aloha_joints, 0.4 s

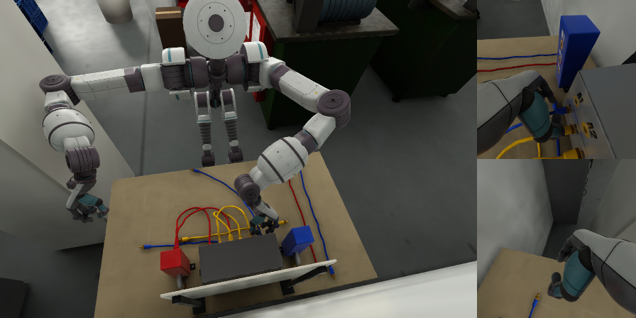R joints 146 86 -111 113 -112 80 -45, 686 -546 204, 50 35 -79, -1 -91 -41, 16, tips 24 33 133, 25 84 135, 9 54 93. L joints 135 26 -118 100 -108 80 4, 822 77 82, 49 -28 -82, 5 -93 35, 15, tips 24 -33 133, 25 -84 135, 9 -54 93. Torso joints 389. Base. Camera 1072 -98 1069, -54 13 -83, 19 98 3
[2.350, 0.457, -2.052, 1.738, -1.891, 1.402, 0.066, 0.13, 0.024, -0.033, 0.133, 0.025, -0.084, 0.135, 0.009, -0.054, 0.093, 2.554, 1.494, -1.936, 1.980, -1.950, 1.401, -0.783, 0.13, 0.024, 0.033, 0.133, 0.025, 0.084, 0.135, 0.009, 0.054, 0.093, 0.389, 0.000, 0.000, 0.000]

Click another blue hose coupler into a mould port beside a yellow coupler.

[2.448, 0.463, -2.026, 1.908, -1.857, 1.451, 0.024, 0.13, 0.024, -0.033, 0.133, 0.025, -0.084, 0.135, 0.009, -0.054, 0.092, 2.613, 1.732, -1.910, 2.084, -1.963, 1.462, -0.937, 0.14, 0.024, 0.032, 0.133, 0.025, 0.085, 0.135, 0.009, 0.054, 0.093, 0.390, 0.000, 0.000, 0.000]
